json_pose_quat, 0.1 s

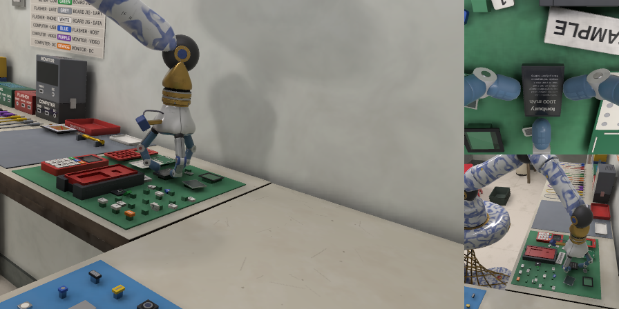R 557 -200 864, 0 -1 -100, 57 82 -1, 42, tips 0 -29 132, 25 14 132, -25 14 132. Base. Camera -83 -678 1122, 86 45 -24, 49 -86 13
{"arm": {"position": [0.557, -0.200, 0.864], "rotation": [0.001, -0.298, -0.955, 0.003], "gripper": 0.042, "thumb": [0.000, -0.029, 0.132], "index": [0.025, 0.014, 0.132], "middle": [-0.025, 0.014, 0.132]}, "base": [0.000, 0.000, 0.000]}

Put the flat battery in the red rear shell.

{"arm": {"position": [0.557, -0.201, 0.865], "gripper": 0.033, "thumb": [0.000, -0.023, 0.132], "index": [0.021, 0.012, 0.132], "middle": [-0.021, 0.012, 0.132]}}
